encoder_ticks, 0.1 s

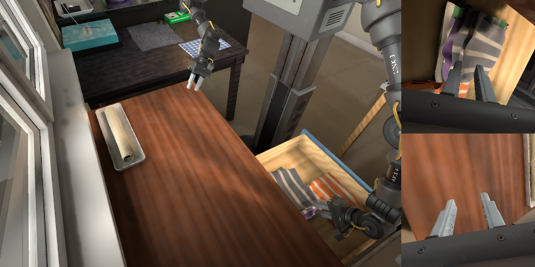R joints 26 47 -98 122 36 -62 -29, 364 -203 910, 58 16 -80, 82 -3 58, 40. L joints 20 55 -103 39 2 58 101, 225 530 756, 6 -66 -75, -4 -75 66, 21. Torso joints 940. Camera 783 602 1606, -32 -57 -76, -86 51 -1
2340,2581,937,3437,2463,1342,1722,40,2277,2669,878,2489,2068,2708,3199,21,940

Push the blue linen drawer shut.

2340,2581,937,3437,2464,1342,1722,40,2306,2751,851,2647,2074,2607,3195,25,940
